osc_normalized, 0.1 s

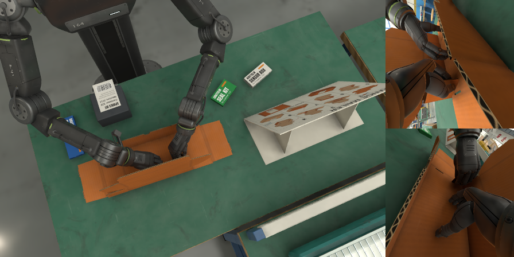R 528 -25 814, 2 1 -100, 40 91 1, 70, tips 12 -2 105, 18 80 105, 3 81 105, -10 81 102, -24 82 89. L 561 100 822, 52 13 -84, -24 97 0, 0, tips 13 -35 102, 16 -45 105, 4 -45 104, -10 -45 102, -24 -45 91. Base. Camera 801 36 1927, -28 12 -95, 38 93 0

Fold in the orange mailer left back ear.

[0.000, 0.000, 0.000, 0.000, 0.000, 0.000, -0.38, 0.000, 0.000, 0.000, 0.000, 0.000, 0.000, 0.000, 0.000, 0.000, 0.000, 0.000, 0.000, 0.000, 0.000, 0.000, -0.002, 0.000, -0.012, 0.000, 0.000, 0.000, 1.00, 0.003, 0.014, 0.002, 0.002, -0.007, -0.005, 0.000, 0.000, 0.000, 0.000, 0.000, 0.000, 0.000, 0.000, 0.000, 0.000, 0.000, 0.000]
